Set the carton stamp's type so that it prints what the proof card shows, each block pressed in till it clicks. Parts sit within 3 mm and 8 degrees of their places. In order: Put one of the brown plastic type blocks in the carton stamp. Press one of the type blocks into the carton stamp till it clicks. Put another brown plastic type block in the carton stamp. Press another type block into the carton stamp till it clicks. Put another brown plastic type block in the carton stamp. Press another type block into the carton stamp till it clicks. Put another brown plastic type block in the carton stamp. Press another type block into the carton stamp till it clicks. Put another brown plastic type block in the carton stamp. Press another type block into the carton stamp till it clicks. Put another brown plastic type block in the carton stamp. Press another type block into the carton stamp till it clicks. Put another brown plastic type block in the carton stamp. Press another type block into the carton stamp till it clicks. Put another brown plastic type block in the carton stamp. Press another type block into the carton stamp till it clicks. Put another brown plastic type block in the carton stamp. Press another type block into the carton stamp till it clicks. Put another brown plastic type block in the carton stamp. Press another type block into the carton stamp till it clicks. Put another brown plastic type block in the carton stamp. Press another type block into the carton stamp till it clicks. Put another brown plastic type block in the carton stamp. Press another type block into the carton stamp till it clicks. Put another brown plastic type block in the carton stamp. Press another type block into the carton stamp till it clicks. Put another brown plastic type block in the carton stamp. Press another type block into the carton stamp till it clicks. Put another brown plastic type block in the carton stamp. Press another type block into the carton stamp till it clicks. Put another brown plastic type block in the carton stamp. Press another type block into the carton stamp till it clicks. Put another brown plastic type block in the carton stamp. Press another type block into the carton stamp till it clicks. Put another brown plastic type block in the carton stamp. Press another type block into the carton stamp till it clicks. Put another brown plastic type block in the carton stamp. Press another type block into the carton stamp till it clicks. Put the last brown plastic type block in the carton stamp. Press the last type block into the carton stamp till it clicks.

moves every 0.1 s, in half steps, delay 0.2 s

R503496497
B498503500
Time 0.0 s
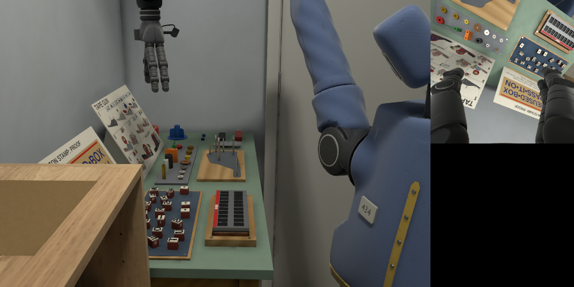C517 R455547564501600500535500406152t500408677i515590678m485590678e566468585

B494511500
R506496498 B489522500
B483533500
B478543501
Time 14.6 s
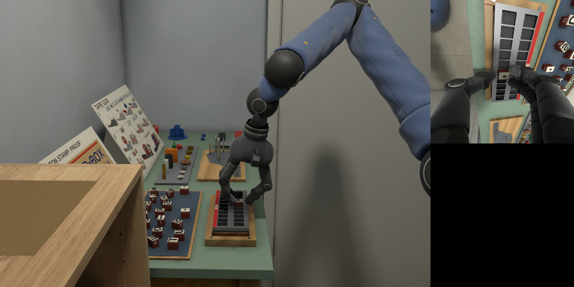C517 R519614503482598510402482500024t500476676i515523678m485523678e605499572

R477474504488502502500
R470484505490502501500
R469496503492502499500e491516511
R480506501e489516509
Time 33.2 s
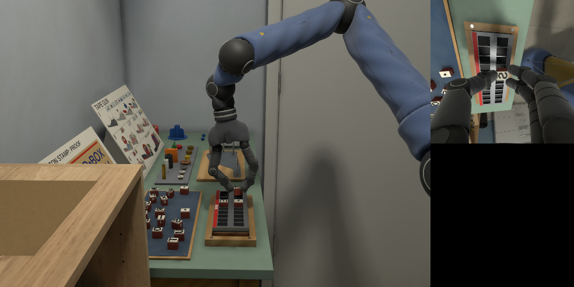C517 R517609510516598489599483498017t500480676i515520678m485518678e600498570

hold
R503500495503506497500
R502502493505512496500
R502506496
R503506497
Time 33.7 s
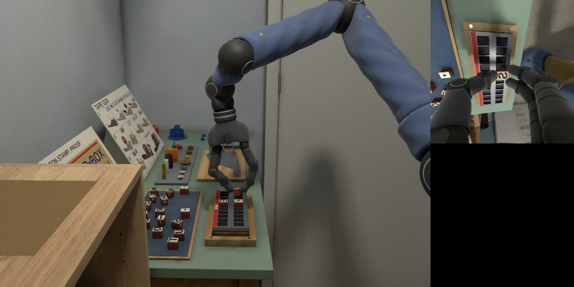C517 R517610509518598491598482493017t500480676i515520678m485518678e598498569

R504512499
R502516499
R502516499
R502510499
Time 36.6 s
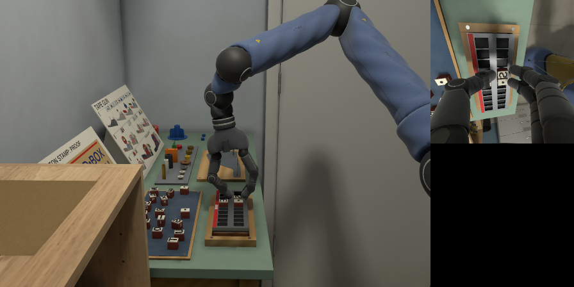C517 R517613510518598492598482493024t500476677i515523678m485523678e597497568

R535494494508494501500
R526504496
R512510498502498499500
R502512499
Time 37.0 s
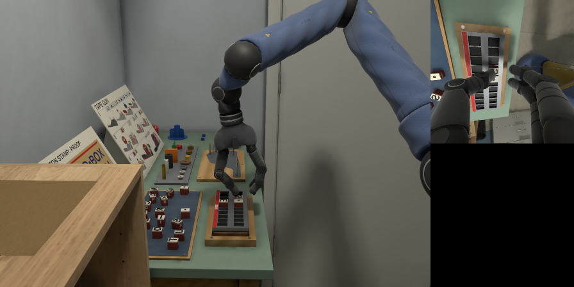C517 R523611509518598499598482497026t500475677i515523678m485523678e599494565

R499512498
R500512500
Rt500495502
Rt500494503
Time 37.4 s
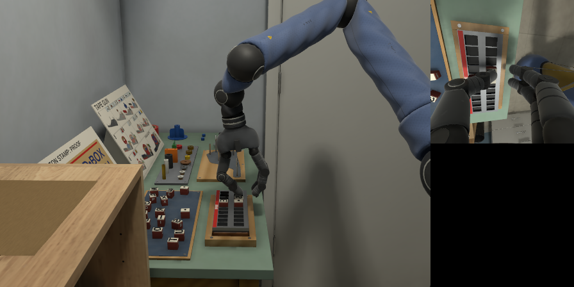C517 R523612509518598500598482497022t500479675i515523678m485524678e598494565

R504508499t500493503
Rt500492503
R504504499502496499500t500491504
R503490497500484500500t500491504
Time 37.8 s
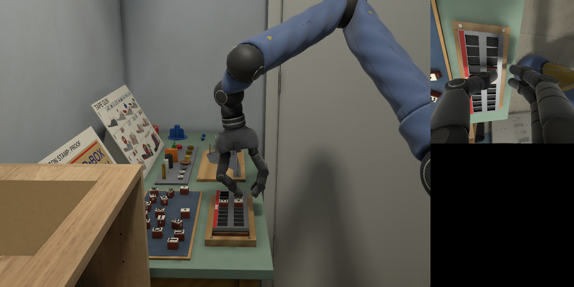C517 R522612509517598500598483497022t500479675i515523678m485524678e599494566

R490478495500468500500t500490504
R463472487500452503500
R435476476500444503500t500502499
R417486471498440504500t500505498
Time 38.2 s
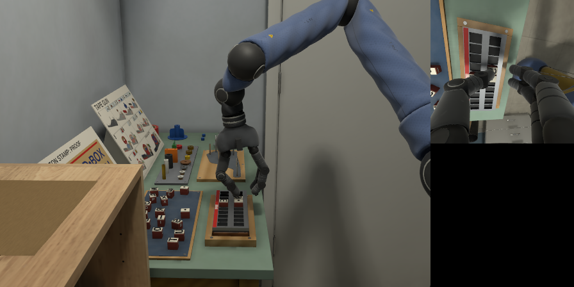C517 R520610508516599503598483514031t500470679i515523678m485524678e597489560

R409494470498440504500t500505498e433488446
R404496471498442507500e429510466
R404496471497440505500e432514466
R404496471495440507500e431524475
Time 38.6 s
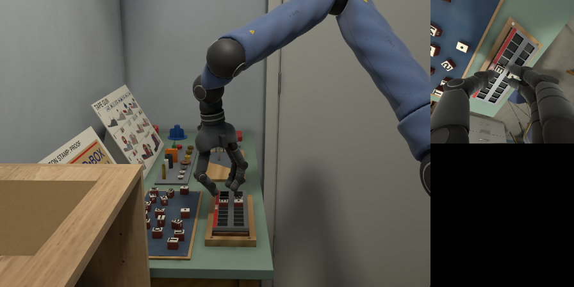C517 R502608503512599508583485554027t500474677i515523678m485524678e583485547

R405498468495440507500e435524474
R404504471495442507500e434526472
R414512473497442505500e438534482
R435526482495440504500e449536496
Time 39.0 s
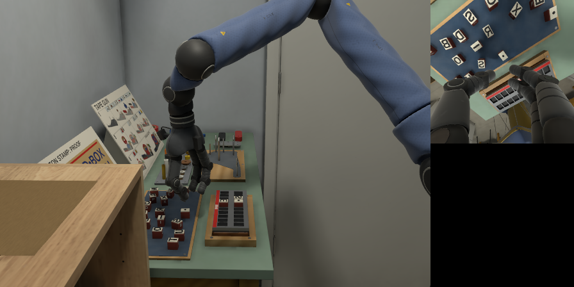C517 R481608496506599509552489585026t500474677i515523678m485524678e569489539

R458532488495444504500e463542515
R482526494495456504500e478542529
R496516498497470503500e488532526
R500506500497484503500e495516515
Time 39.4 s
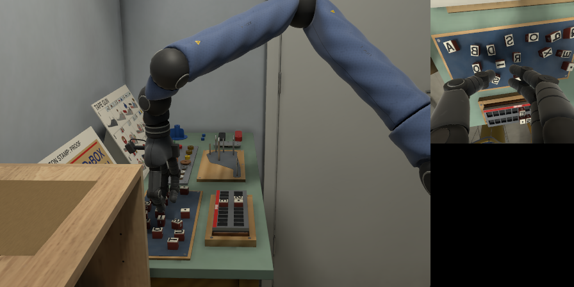C517 R468614493502600507513493599026t500474677i515523678m485524678e560496540

R502502499498492501500
hold
hold
hold
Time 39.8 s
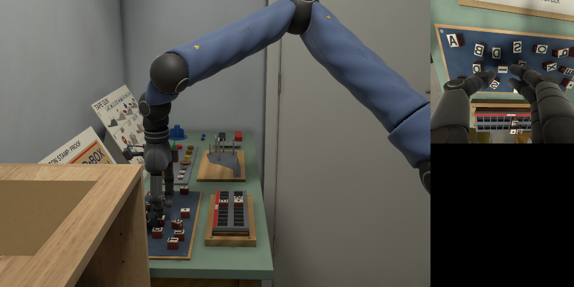C517 R467617493500600506501494600026t500474677i515523678m485524678e560497541

hold
hold
R500512497
R497526500500498500500
R498528501
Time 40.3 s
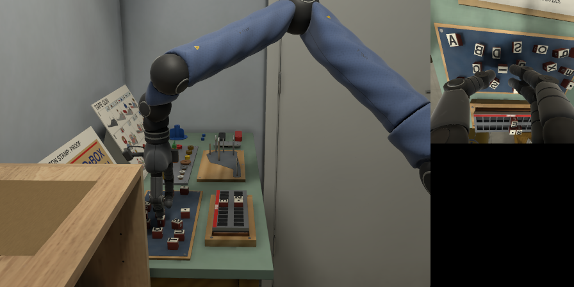C517 R467617493500600506501494600026t500474677i515523678m485524678e560497541

R502520499
R503510497
hold
R503498500
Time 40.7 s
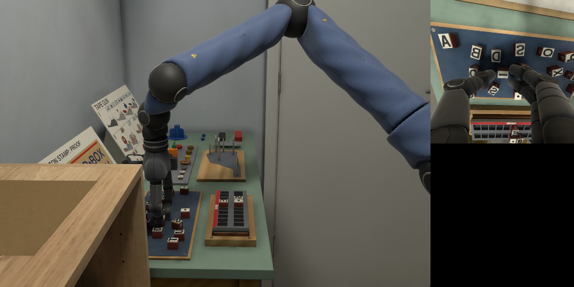C517 R467623493501600506500494600026t500474677i515523678m485524678e558499542

Rt500505500i500495500m500496500
R502498499i500494500m500495500
Rt500505500i500494500
Rt500501500i500499500m500499500
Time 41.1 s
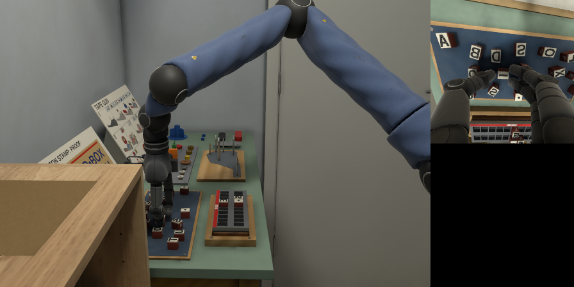C517 R467623493500600505500495600022t500477677i515521678m485522678e558500542

Rt500504498i500497498m500498499
Rt500507497i500495497m500496498
Rt500508497i500494498m500495498
Ri500494498
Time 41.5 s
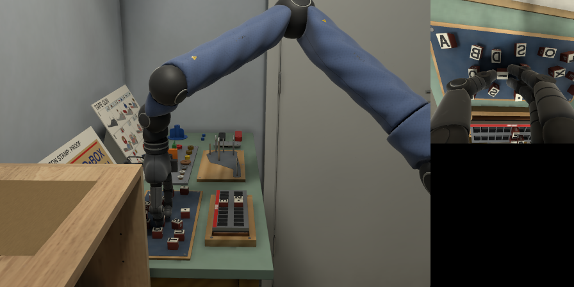C517 R467623493500600505500495600018t500479676i515519678m485520678e558500542

hold
hold
R502484499
R504468499501502502500
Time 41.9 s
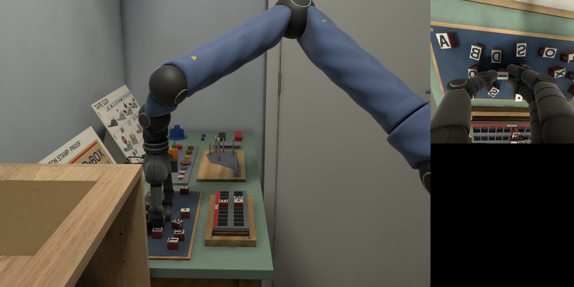C517 R467623493500600505500495600017t500480676i515519678m485520678e558500542

R510448499501516502500
R518436500501532502500
R542438503504550502500e527492516
R570450506507564502500
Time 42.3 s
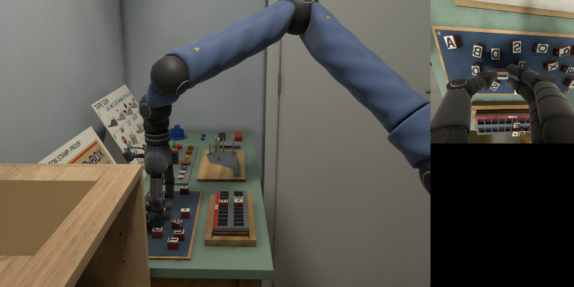C517 R468614493500600506512494599017t500480676i515519678m485520678e562496542

R589470509507570502500e543486526
R593484507506568500500e547478518
R596494508506568498500e547472509
R597498509506570498500e546474508
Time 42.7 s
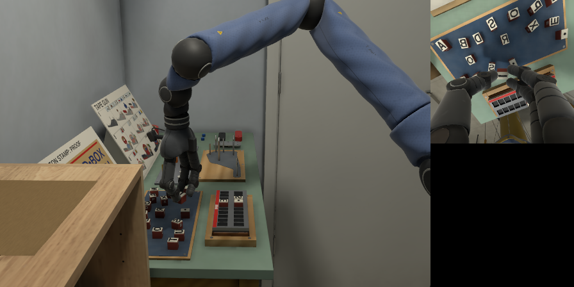C517 R485607495501600510557491582017t500480676i515519678m485520678e572493548

R597498509507570496500
R594498509506570495500e540492519
R583502508506570495500e537488510
R569502507506568495500e526496512
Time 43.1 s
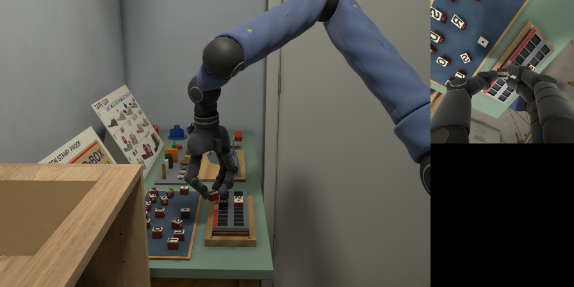C517 R505607497508599512590488542017t500480676i515519678m485520678e583489552

R547504502503556495500e507510518
R525508502502540496500
R513508502502524496500
R507504499500512497500
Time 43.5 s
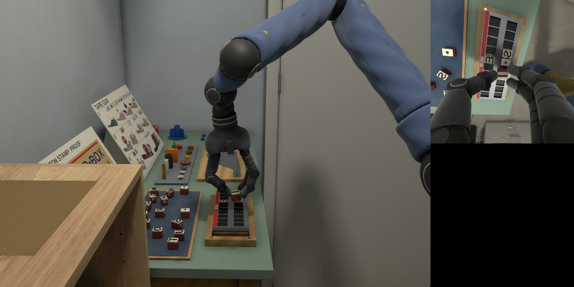C517 R515608498515598510599485503017t500480676i515519678m485520678e587489555

hold
R504498499500502500500
R503498500
hold
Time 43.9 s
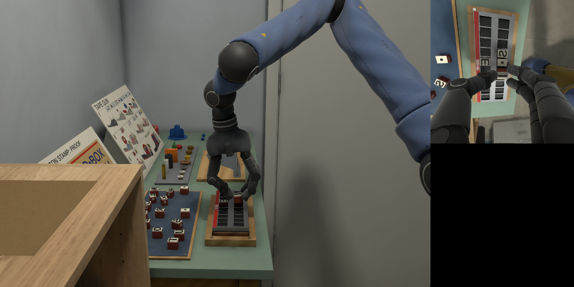C517 R516609498516598509599484497017t500480676i515519678m485520678e586490555

hold
hold
R502502499499504498500e496500495
R502510499499506498500e496496493
R502516499499504498500e495494491
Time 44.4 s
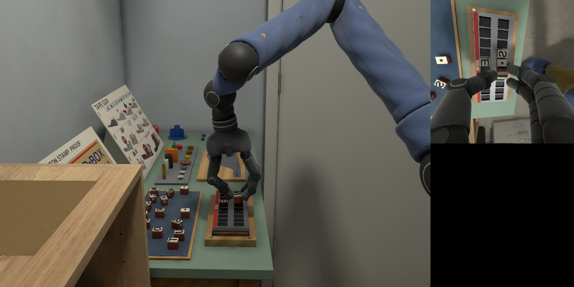C517 R516610498517598509598483496017t500480676i515519678m485520678e586490555

R504518499e495496491
R504514499e495502497
R502508499
R500504497
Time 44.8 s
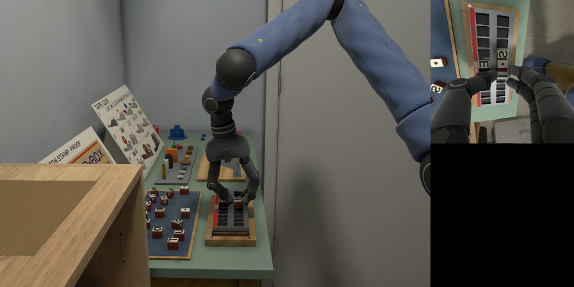C517 R516614498518598508598482494017t500480676i515519678m485520678e586488552

R499500496
R499500496
R502500499
hold
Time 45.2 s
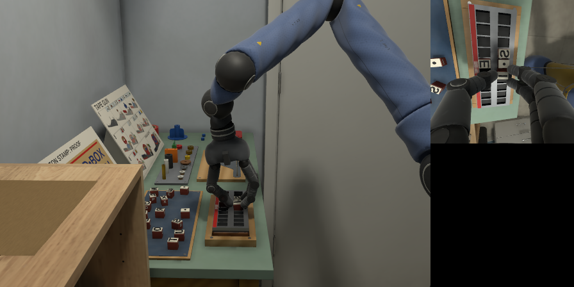C517 R516615498518598508598482494017t500480676i515519678m485520678e585489552

hold
Rt500505499i500495499m500496499
Rt500502500i500498500m500499500
Rt500499500i500501500m500501500
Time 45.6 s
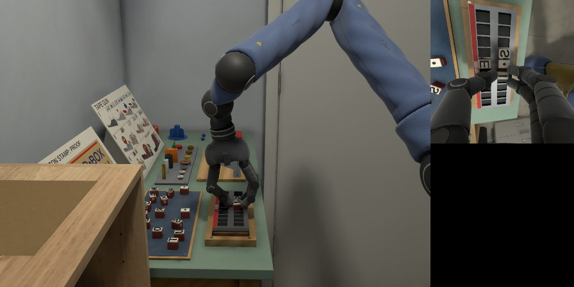C517 R516615498518598508598482494017t500480676i515519678m485520678e585489553

Rt500498500i500502500m500502500
Rt500497500i500503500m500503500
hold
Rm500501500
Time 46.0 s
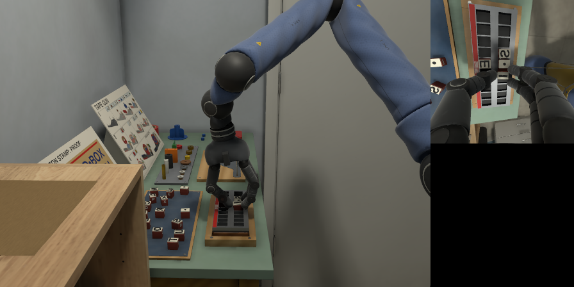C517 R516615498518598508598482494022t500477677i515521678m485522678e585489553

hold
R503494497m500499500
R504484499497500500500
R507474499494500500500
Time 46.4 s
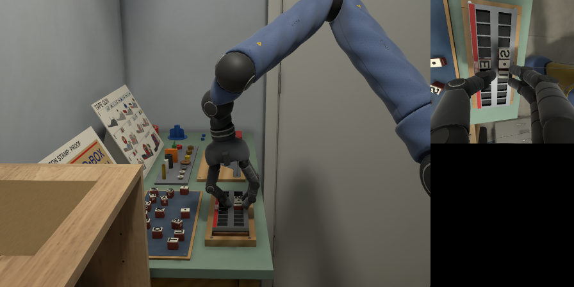C517 R516615498518598508598482494024t500476677i515523678m485523678e585489553

R520472502492498499500t500499500i500501500m500501500
R532478504489498499500
R534490503492498499500
R528502499494498500500
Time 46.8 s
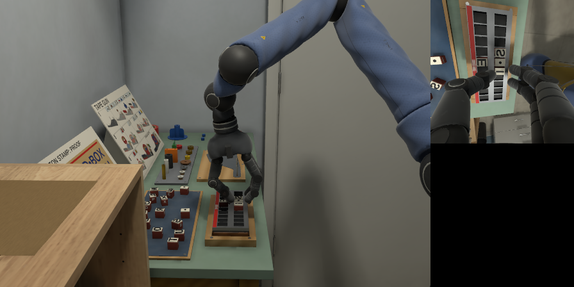C517 R519610498518598502598482496025t500475677i515523678m485523678e591490558

R514510498
R504512499499500498500
R500512500
R500514500
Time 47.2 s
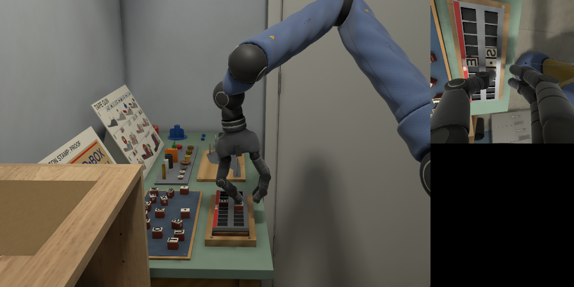C517 R522612498518598499598482497024t500477676i515524678m485523678e594493562

Rt500496501
Rt500495502
Rt500494503
Rt500493503
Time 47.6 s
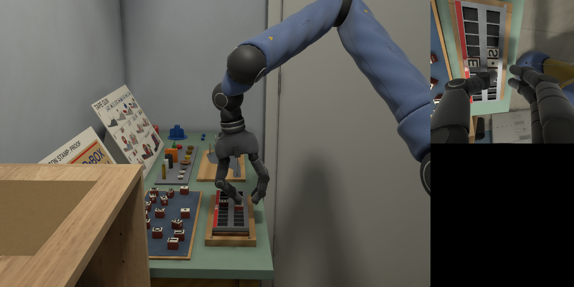C517 R522612498518598499598482497022t500479675i515524678m485523678e593493562

R506506500
R504494499t500492503
R499480496500502500500t500492503
R476474481500502503500t500493503
R455474462501502504500t500501500
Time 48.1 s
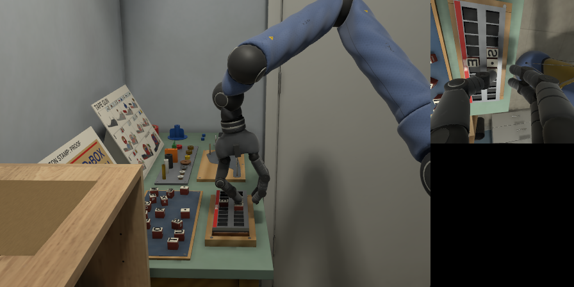C517 R522611498518598499598482497027t500474677i515524678m485524678e594493562

R435484448501502504500t500504499
R427492442501502504500
R424496441500502506500
R423496440499502508500t500501499e429512460
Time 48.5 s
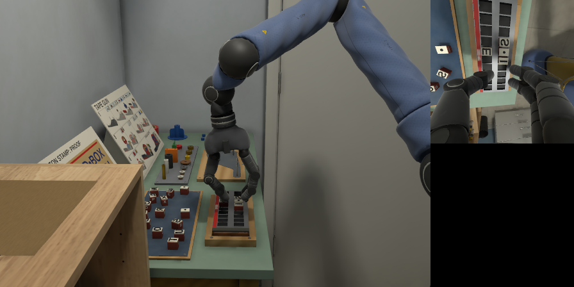C517 R511608490515599500599485495028t500473678i515524678m485524678e584488551

R424496441499502508500e426526471
R424498441498502507500e431520462
R424502441498502507500e436514452
R428508443499502508500e429532466
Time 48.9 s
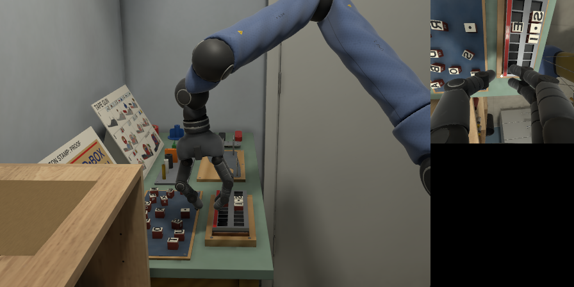C517 R494608477512599500599488494026t500475677i515524678m485524678e569490541

R443522454499502508500e438540482
R460534468e454534489
R480530483500502506500e473524496
R495518491500502506500
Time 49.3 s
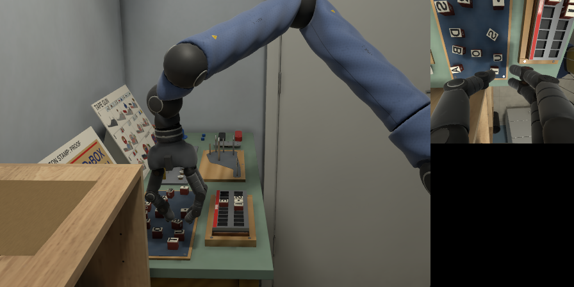C517 R479612467509600500599491493026t500475676i515524678m485524678e557495534

R500508497
R502504499500500503500
hold
hold
